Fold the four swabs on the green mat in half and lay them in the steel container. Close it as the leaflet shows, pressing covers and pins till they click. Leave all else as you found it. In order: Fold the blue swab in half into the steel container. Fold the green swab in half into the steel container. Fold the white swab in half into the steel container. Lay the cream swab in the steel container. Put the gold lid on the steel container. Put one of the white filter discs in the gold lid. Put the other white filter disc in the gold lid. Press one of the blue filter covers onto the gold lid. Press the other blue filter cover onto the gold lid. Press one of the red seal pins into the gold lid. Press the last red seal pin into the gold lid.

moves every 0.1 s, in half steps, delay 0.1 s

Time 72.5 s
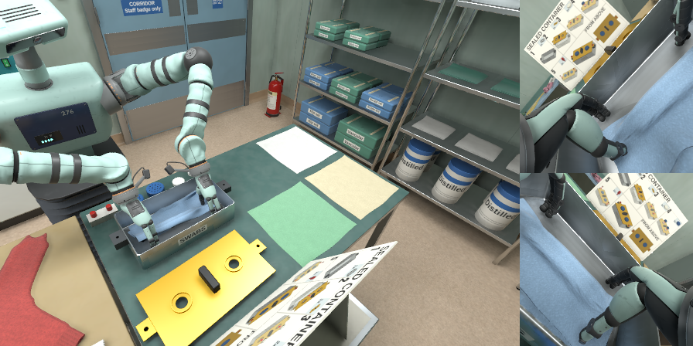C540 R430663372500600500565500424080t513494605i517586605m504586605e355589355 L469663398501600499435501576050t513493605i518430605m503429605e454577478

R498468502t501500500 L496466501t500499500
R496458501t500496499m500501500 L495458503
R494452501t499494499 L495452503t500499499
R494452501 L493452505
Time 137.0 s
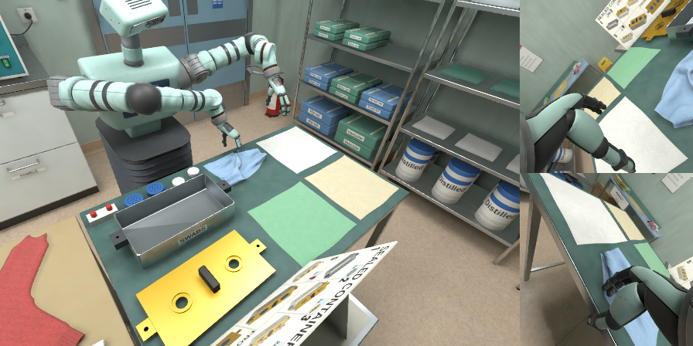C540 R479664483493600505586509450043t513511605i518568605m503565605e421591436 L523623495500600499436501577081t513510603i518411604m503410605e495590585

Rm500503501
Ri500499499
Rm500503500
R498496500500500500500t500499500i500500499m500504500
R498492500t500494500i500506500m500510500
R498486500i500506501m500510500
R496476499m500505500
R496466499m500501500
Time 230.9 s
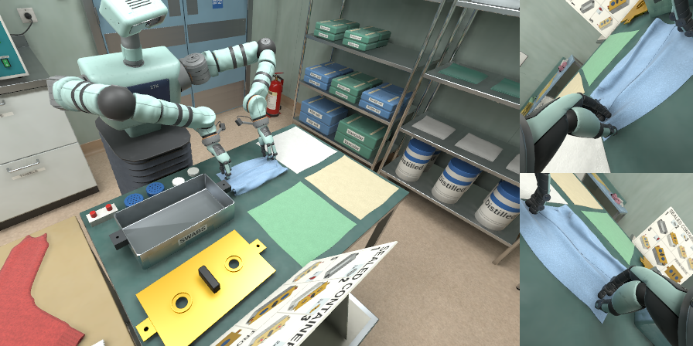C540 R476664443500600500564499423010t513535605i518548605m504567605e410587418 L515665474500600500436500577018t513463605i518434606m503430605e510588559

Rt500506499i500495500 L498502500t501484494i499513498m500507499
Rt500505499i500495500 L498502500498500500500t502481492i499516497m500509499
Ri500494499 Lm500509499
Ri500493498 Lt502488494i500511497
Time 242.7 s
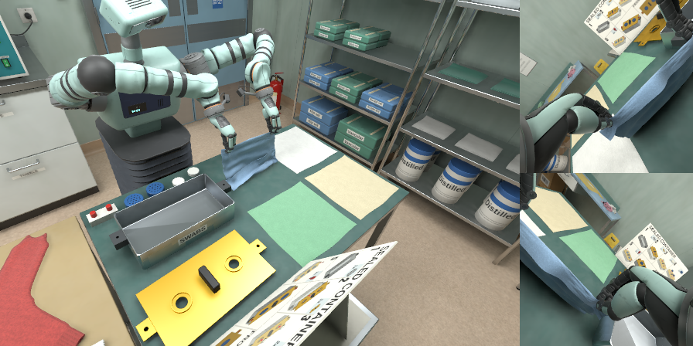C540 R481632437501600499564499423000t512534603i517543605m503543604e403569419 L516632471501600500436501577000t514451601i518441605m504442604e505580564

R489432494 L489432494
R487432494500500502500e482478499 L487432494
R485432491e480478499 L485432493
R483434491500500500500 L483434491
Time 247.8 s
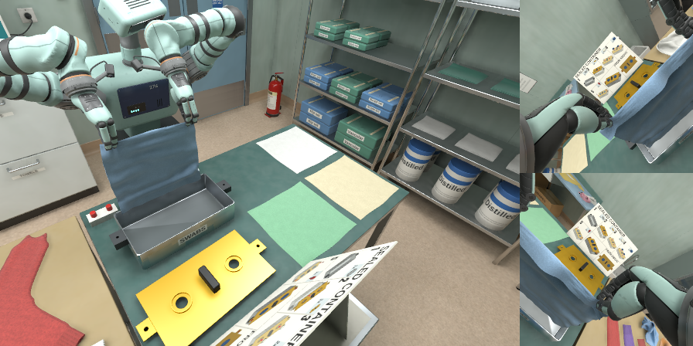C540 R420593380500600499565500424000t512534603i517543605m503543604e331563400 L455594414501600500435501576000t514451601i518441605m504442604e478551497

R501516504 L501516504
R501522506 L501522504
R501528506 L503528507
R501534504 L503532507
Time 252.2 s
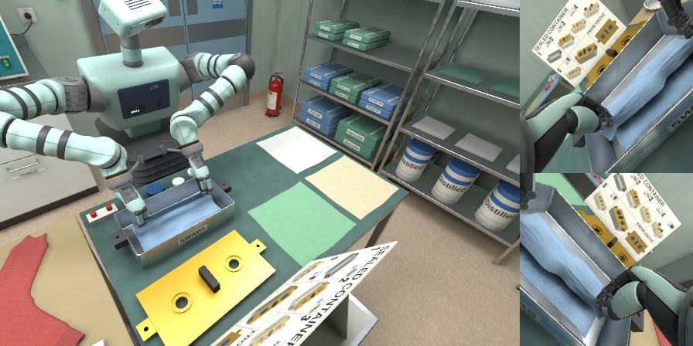C540 R426654375497600503565505424000t512534603i517543605m503543604e341584388 L462654409497600504435495576000t514451601i518441605m504442604e489581483

R495520507516500515500 L494518509518500515500
R497520506516500515500 L497518508516500515500
R499516506512500510500 L499514506512500510500
R497510504509500508500 L499510504509500508500
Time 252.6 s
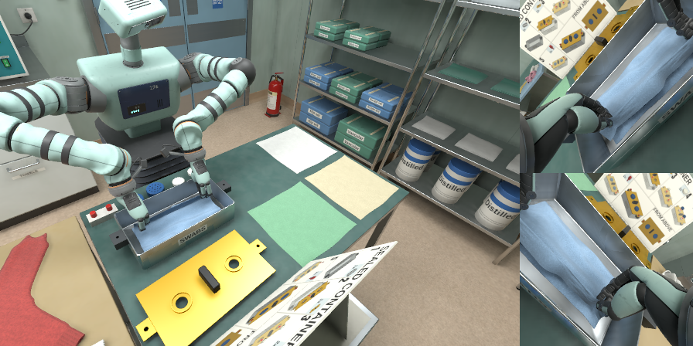C540 R425659377486598516564521426000t512534603i517543605m503543604e345585388 L460658411487598516436479574000t514451601i518441605m504442604e489585482

R497504504505500505500 L499504504505500505500
hold
hold
R500494500498500500500t503511496 L502496500t501490495i499513497
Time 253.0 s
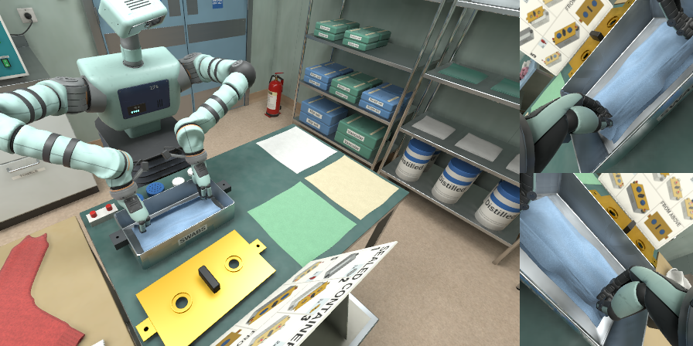C540 R425660377484597519563525427000t512534603i517543605m503543604e347585387 L460660411484597520437475574000t514451601i518441605m504442604e489587482

R502494500t502505498i500497498m500502500 L504494499498498498500t500500499i499509498m500499500
R502494500498500498500t501492501i501510501m500512501 L506494499t499518503i500502499m500497501
R502494500t501483502i501518501m500518501 L506494499498500498500t499530503i500497500m500496501
R502494498498500500500t501481502i500519501m500517501 L504494499t500532502i500495500m500496501
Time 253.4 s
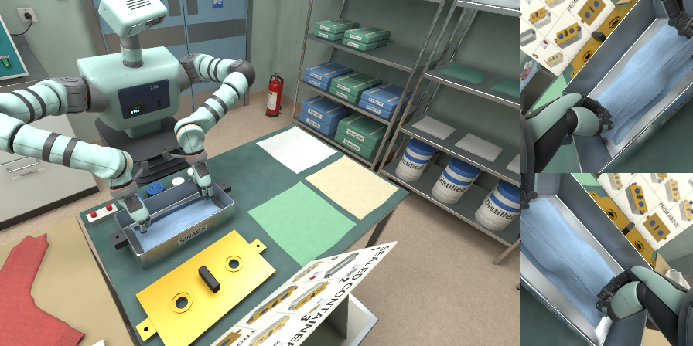C540 R425660376484597518563524426004t512532603i518547605m503549605e347585387 L461659410485597519436476573003t513458603i518444605m504441604e489586481

R502494500496500499500t500487501i500513500 L503494496498500500500t500522501
R502494500i500505499 L505494497496500499500t500510500
R502494500498500498500i500501500 L504494499
R502494500 L504494499498500498500
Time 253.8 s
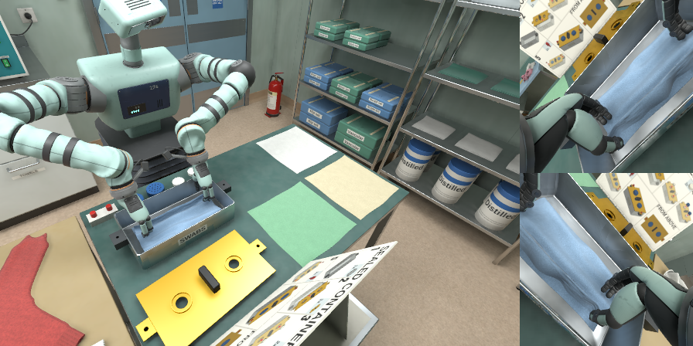C540 R426659376485597516563522426034t513516604i518563605m503563605e347585388 L462659409486598517436478574033t513484605i518438605m504438605e489587481

R502494500498500498500 L505494497498500498500
R502494500 L505494497
R502494500498500500500 L504496499498500500500
hold
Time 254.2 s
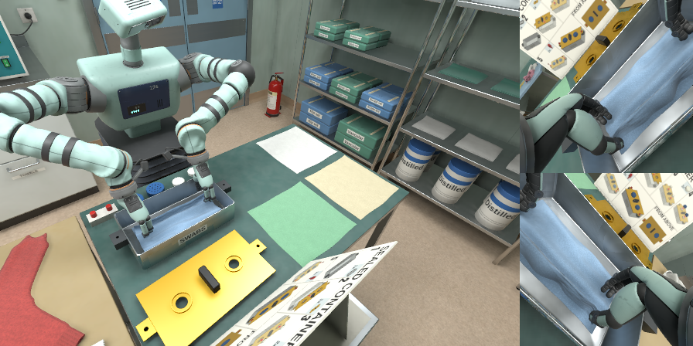C540 R426658375486598516564521426035t513516604i518563606m503563605e346585388 L463658408487598516436479574034t513484605i518438605m504437605e489587481

hold
hold
R500490502498500498500 L500490502498500498500
R500484502496500497500 L500484502496500497500
R499478504496500497500 L500478502496500497500
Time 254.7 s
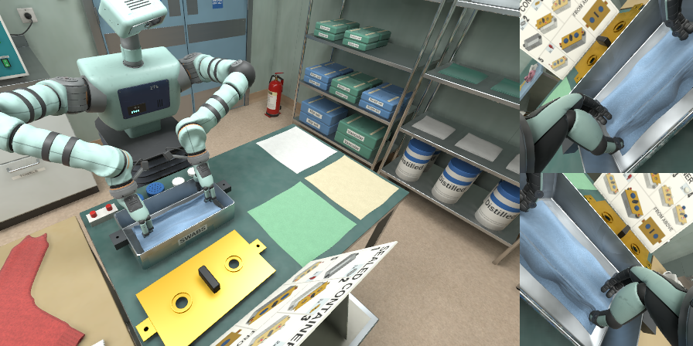C540 R427658375487598515564520425035t513516604i518563606m503563605e346585388 L463657408488598515436480574034t513484605i518438605m504437605e489586481

R499472506496500497500 L500474502497500495500e495482503
R499466504495500495500 L502468502495500495500
R500460502493500493500 L502462502493500495500
R499458504491500494500 L500460502491500494500
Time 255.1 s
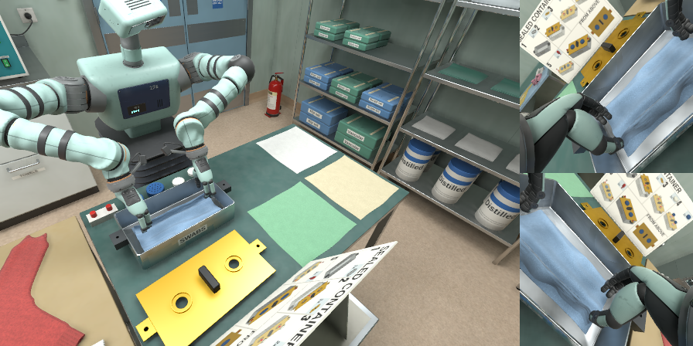C540 R427652375490599512564515425035t513516604i518563606m503563605e344583388 L464652407491599512435485575034t513484605i518438605m504437605e488582482

R499460504493500495500 L500460500493500495500
R501464504495500495500 L502466502495500495500
R501470504495500495500 L502472502495500495500
R500476502494500497500 L502478502495500495500
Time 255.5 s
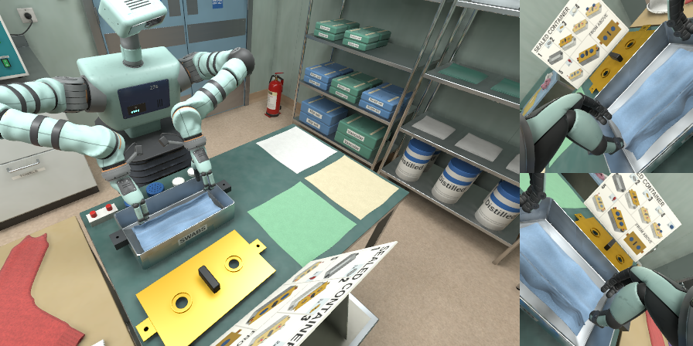C540 R427644375495600506565508424035t513516604i518563606m503563605e341580390 L464645407495600507435491575034t513484605i518438605m504437605e488577484

R500482502 L500482502
L500490502
hold
hold
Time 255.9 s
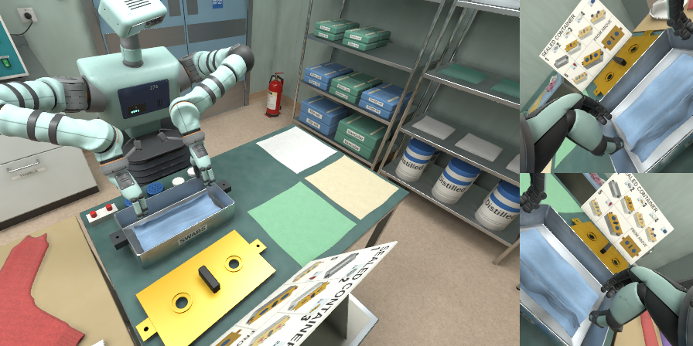C540 R427641375496600504565506424035t513516604i518563606m503563605e340578390 L464641407497600505435495576034t513484605i518438605m504437605e488575485

B501501500
B508506500
B520514500
R508498501500500500500 B531522501
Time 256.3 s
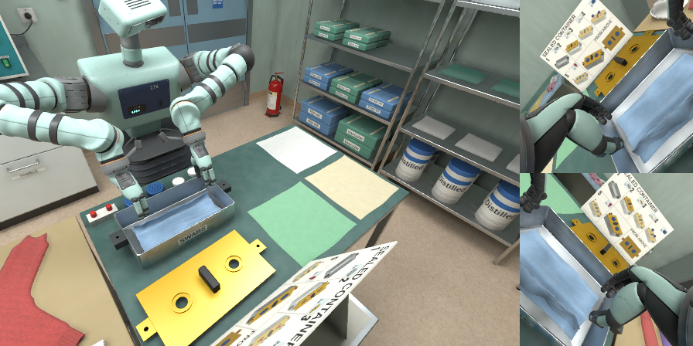C540 R428641374497600504565505424035t513516604i518563606m503563605e342578390 L466641406498600504435495576034t513484605i518438605m504437605e489575484

B536527501
B535527501
B529522501
B517512500
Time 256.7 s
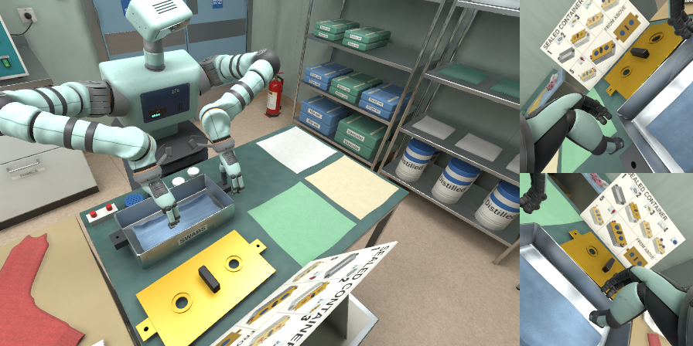C540 R451642369495600504565506424035t513516604i518563606m503563605e360579385 L488643401496600505435494575034t513484605i518438605m504437605e507576481

hold
R483494503
hold
hold
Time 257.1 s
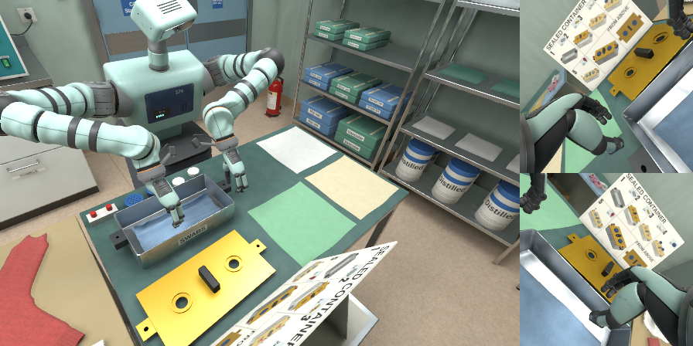C540 R450640370497600504565505424035t513516604i518563606m503563605e364578385 L488641401497600504435495576034t513484605i518438605m504437605e512575479

hold
hold
hold
hold
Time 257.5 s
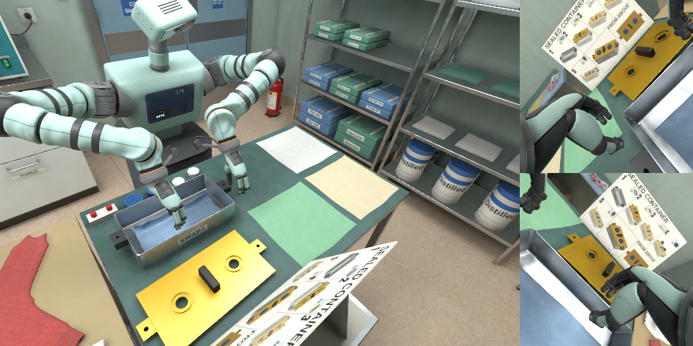C540 R452641369496600504565506424035t513516604i518563606m503563605e365579384 L490642401497600505435494575034t513484605i518438605m504437605e512575479

hold
hold
R513496508t500495500i500505500m500505500 L513496508t500505500i500495500m500495500
R526494515498500500500t500494500i500506500m500506500 L526494515498500500500t500506500i500494500m500494500
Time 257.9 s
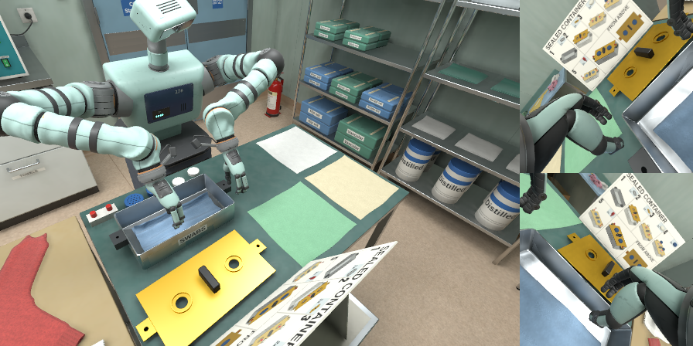C540 R452641369496600504565505424035t513516604i518563606m503563605e365579384 L489641401497600505435495575034t513484605i518438605m504437605e512575479

R537490523 L537492523
R545490530498502498500 L548490529498502498500
R561488537496502497500 L561488535496502497500
R570486541496502497500 L572486539496502497500
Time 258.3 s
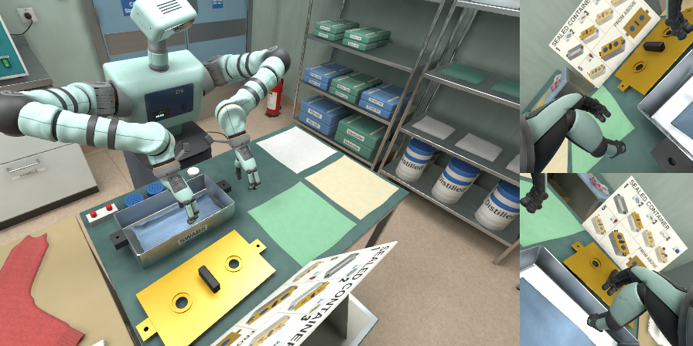C540 R461640374497600503564504424046t512510604i518569606m503569605e372578384 L498640406498600503435496576045t513490605i518432605m504432605e518575485

R576488544496502497500 L578488542
R576492544496500497500 L576492542498500498500
R574496541496500497500 L576496540496500497500
R574500539 L577500538498500498500
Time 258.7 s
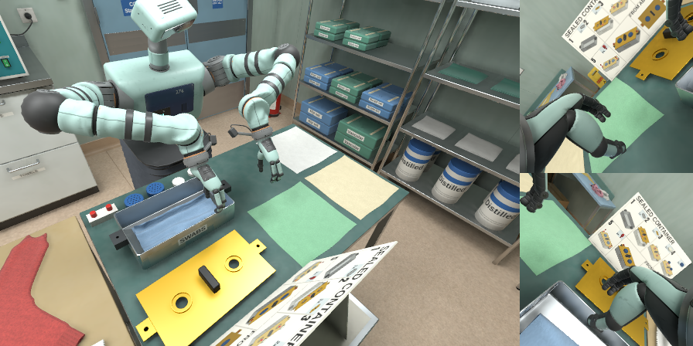C540 R478638383499600500564501423046t512510604i518569606m503569605e389577386 L516639414500600501436499577045t513490605i518432605m504432605e527576499

R575504537498500498500 L575504537
R577508536 L575506535
R577508536499500496500 L577508538498500498500
R575510535 L575508537e515514543
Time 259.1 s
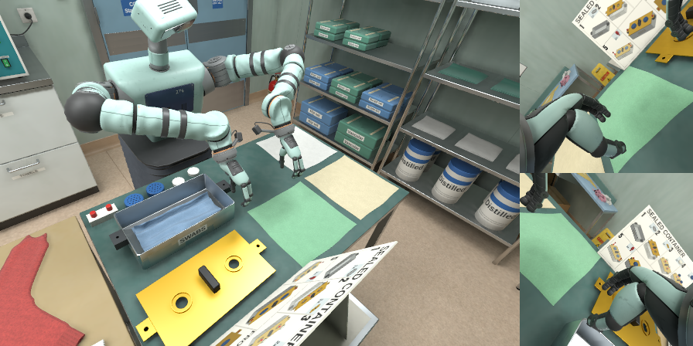C540 R496640391499600499564500423046t512510604i518569606m503569605e407578391 L533640422500600500436500577045t513490605i518432605m504432605e533580511

R567516532 L567514532e511512530
R554526526 L556524526
R532538514498498498500 L532536516
R511544504 L511544506
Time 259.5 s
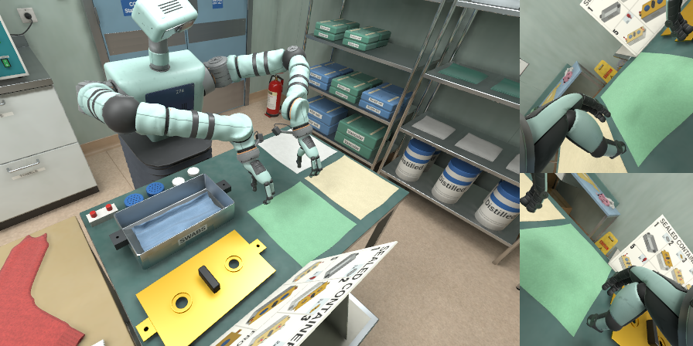C540 R510645397500600499564499423046t512510604i518569606m503569605e422584399 L548645429501600499436501577046t513490605i518432605m504431605e536583520

R500538498 L500538500
R496528499 L498526498
R496512499 L498512500
hold
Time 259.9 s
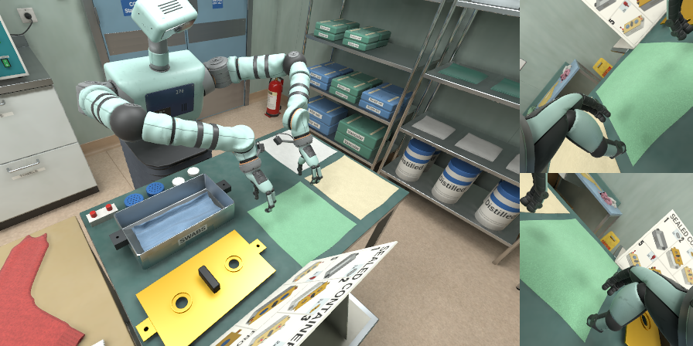C540 R511654397501600499564498423046t512510604i518569606m503569605e425589400 L549654429501600500436501577046t513490605i518432605m504431605e537588519

hold
L496496501
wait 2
R498498502
hold
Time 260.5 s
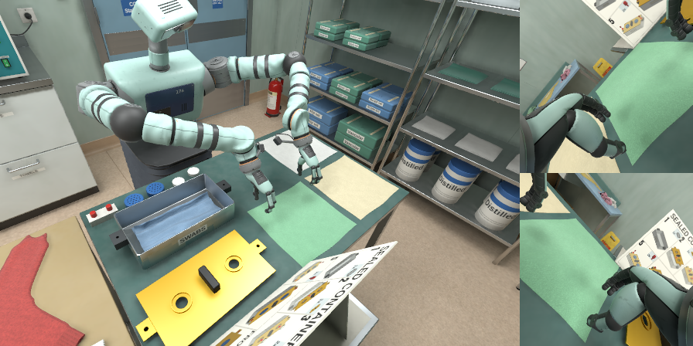C540 R511654397501600498564498423046t512510604i518569606m503569605e425589399 L549654429501600500436501577046t513490605i518432605m504431605e537588519

L496496499
L494496497
hold
hold
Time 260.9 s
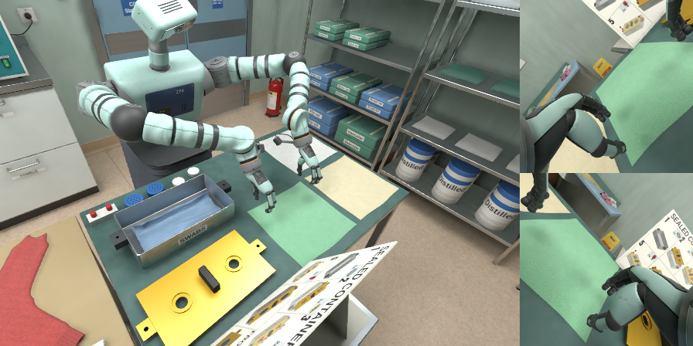C540 R511654397501600498564498423046t512510604i518569606m503569605e425589400 L549654429501600500436501577046t513490605i518432605m504431605e537588519

hold
R496502499 L496502499
R494510499 L496510499498500500500
R494518497 L496520499
R495524495 L496526497
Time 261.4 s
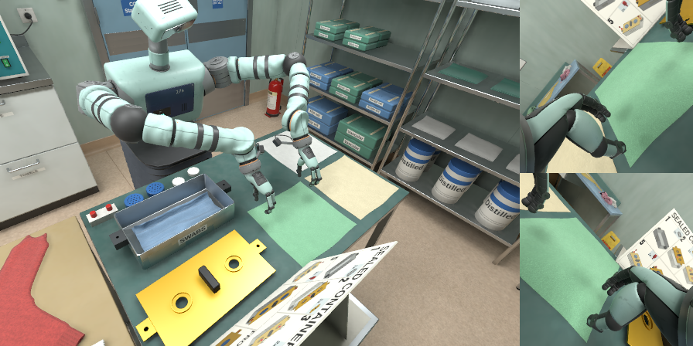C540 R511655397501600499564498423046t512510604i518569606m503569605e425590399 L548655428501600499436501577046t513490605i518432605m504431605e537589518

R495526495498502498500 L496526497498500498500
R494526497 L494526497
R496520499 L494520497
R496512499 L496514499
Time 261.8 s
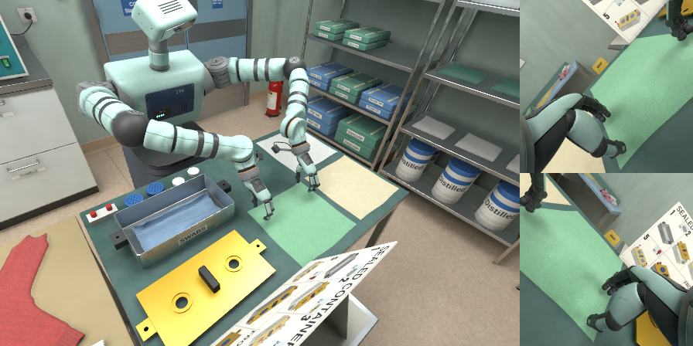C540 R510662396502600498563497423046t512510604i518569606m503569605e425594399 L548662427502600498436503577046t513490605i518432605m504431605e537592517

R496506499
hold
hold
hold
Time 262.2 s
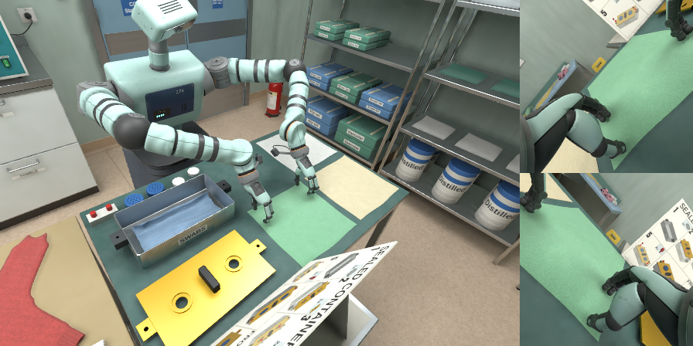C540 R510664396502600498563497423046t512510604i518569606m503569605e425595399 L548664427502600498436503577046t513490605i518432605m504431605e537594516

hold
R496496499
R494496497
hold
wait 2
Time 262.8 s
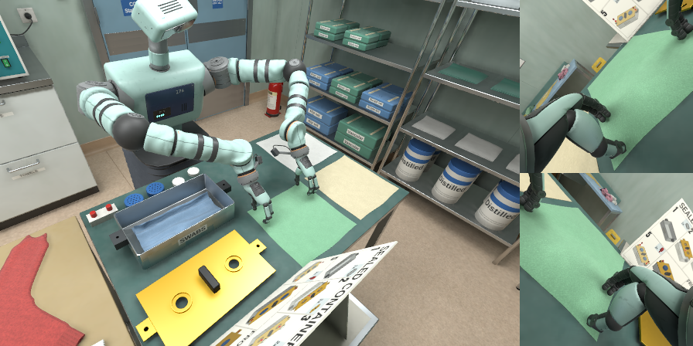C540 R510664395502600498563497423046t512510604i518569606m503569605e425595398 L548664427502600498436503577046t513490605i518432605m504431605e537594516

R496498501 L498498500
R496500501 L498500500
L496502501
R498500500 L496504501
hold
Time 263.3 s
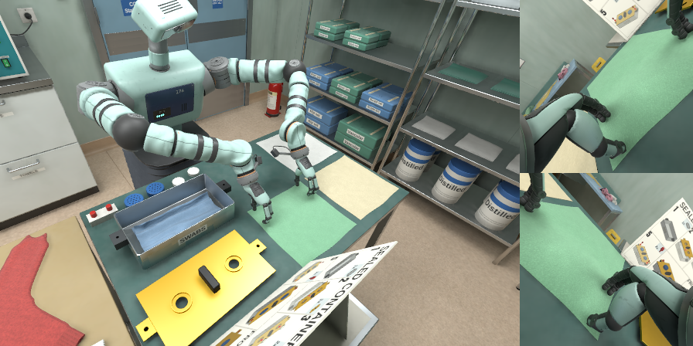C540 R510664395502600498563497423046t512510604i518569606m503569605e425595398 L548665427502600498436503577045t513490605i518432605m504431605e537594516

L498502502
R498500500
R498502500 L498502500
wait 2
Lt501501500
